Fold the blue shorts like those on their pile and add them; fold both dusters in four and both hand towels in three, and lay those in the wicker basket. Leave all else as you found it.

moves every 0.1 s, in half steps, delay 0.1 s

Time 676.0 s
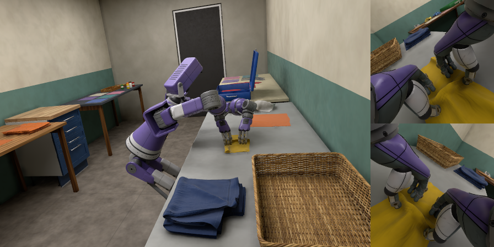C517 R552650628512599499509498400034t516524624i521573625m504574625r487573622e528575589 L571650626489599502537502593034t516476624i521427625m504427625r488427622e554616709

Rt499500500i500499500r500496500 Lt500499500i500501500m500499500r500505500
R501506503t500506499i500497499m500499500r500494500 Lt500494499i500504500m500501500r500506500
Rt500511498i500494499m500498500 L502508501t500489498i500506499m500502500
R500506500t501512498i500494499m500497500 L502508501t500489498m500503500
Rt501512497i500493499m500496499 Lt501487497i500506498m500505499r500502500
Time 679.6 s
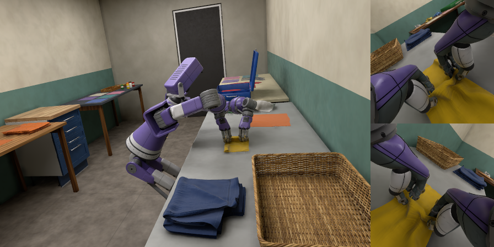C517 R551646629512599499509498400001t516544621i520559624m505561624r487558621e527573589 L572646626489599502537502593001t516457621i521441624m504441624r488443621e555614709

R501442498i500493498m500497499r500499500 L502442501499498502500i500507498
R501440498497498501500t500507497 L502440501m500502500
R501440498497496501500 L502438501498496499500
R503438499497494501500 L502438501497492501500m500503500r500501500e505462504
R503436497498492499500 L504436500497492501500e503462503
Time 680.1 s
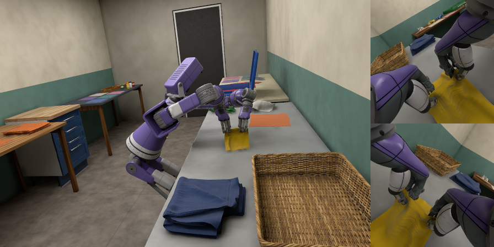C517 R552628628512599498512497401001t517544621i521559625m504561624r487557621e522564587 L572629626488599501534504594001t516457622i521441624m504441624r488443621e556605709

R503434497498490499500 L504434500498492499500i500508498
R504438495499490502500t500508497e475466493 L504436502498492499500t501491497
R505440494497492501500 L505438502499490502500r499501500
R507444494498492499500 L507444503499490502500m501503499
R507448494498492499500 L508450502498492499500t501490496i499508497r500501500
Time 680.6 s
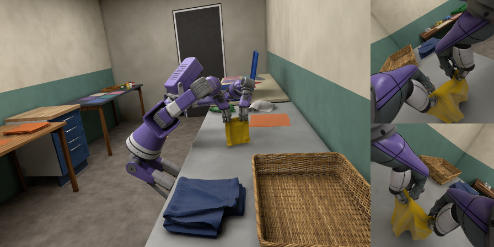C517 R553613627512599497519495402001t517544621i521559625m504561624r487557621e517557585 L573613627487599498526505596001t516457622i521441625m504441625r487444621e556598708

R510454493498488499500m500496499 L508454502496488498500r500501500
R510460493498484499500 L507460503498484499500
R510466492496480498500 L508464506496480498500
R513468491496476498500i500492498r500499500 L511468505496476498500
R513470491496476498500 L513470506496476500500
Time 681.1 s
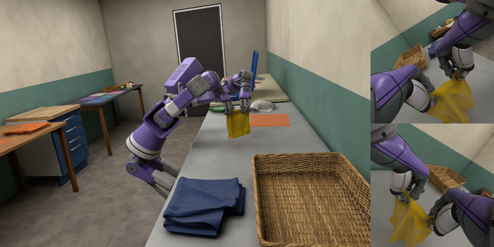C517 R555602625513599497533493406001t517544622i521559625m504560624r487557621e512553583 L575602627489599494513507599001t516457622i521441625m504442625r487445621e556592710

R516472490496476498500 L513472506496476498500
R518474489496476498500t500509497 L515472507496476498500e497480521
R520474489496476498500 L515474507496476498500e497482521
R521474488496476498500i499492497m500496499 L514474508496476498500e497484521
R521478488496476498500r500499500 L514480508496476498500e499488517
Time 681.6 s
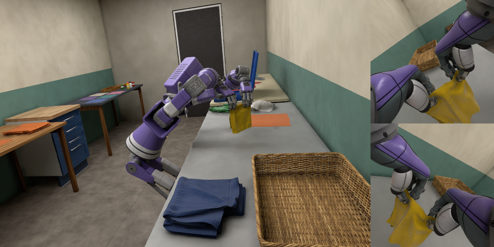C517 R560595623514599497553490416001t517543622i521559625m504560624r487556621e508552578 L579595629492599489491510599001t515457622i521441625m504442625r487445621e555587715

R523478488497476497500t500510496 L516476507496476498500m500504498e496484518
R523480488497476497500i500491497 L516478507496476500500
R525480489496476498500 L516480507496476498500
R525480489496476498500 L516480507496476498500
R524482491496476498500e500522480 L515482505496476498500
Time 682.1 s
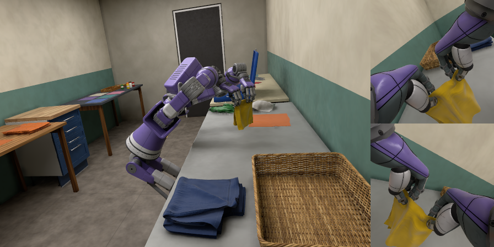C517 R566589620516599497570486430001t517543622i521559625m504560625r487555621e505554573 L583589631496599484469514594000t515457622i521441625m504442624r487445621e555584719

R526482492497476497500e504526482 L515482505496476498500
R527484495497476497500e506526483 L515482505497476497500
R525482494497476497500e506526483 L515482505497476497500
R525484494497476497500 L515482505497476497500
R527486493498476495500 L515484505497476497500
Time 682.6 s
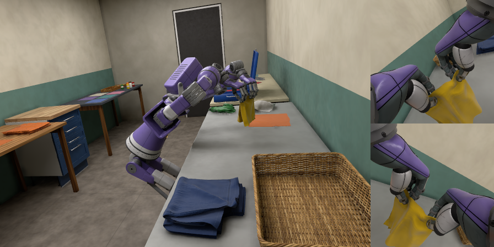C517 R573584618519598498583483447001t517543622i521559625m504560625r487555621e506559569 L588584632502598481450517585000t515457622i521441625m504442624r487445621e554580722

R530484492500476496500e500522485 L516484503498476495500
R529484494500476496500e508528488 L516486503498476495500
R529486494497476497500e507526490 L516486503497476497500
R530488492497476497500e502518490 L516486503497476497500
R532488493498476495500 L514486502497476497500
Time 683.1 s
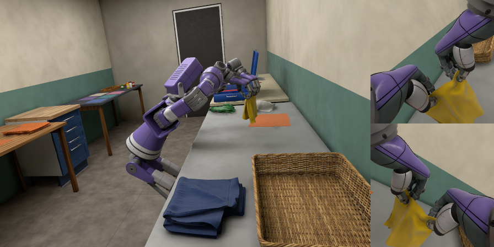C517 R581580616522597501592479467001t517543622i521559625m504560625r487555621e507565566 L592580633510597480433521571000t515457622i521441625m504442624r487445621e552577722

R532488493498476495500 L514488502500476496500
R532490493498476495500 L517490501499476497500
R532490493500478496500 L517490501497478497500
R527492493499482497500 L513492501497482497500
R522494495499484497500 L510494502499484497500
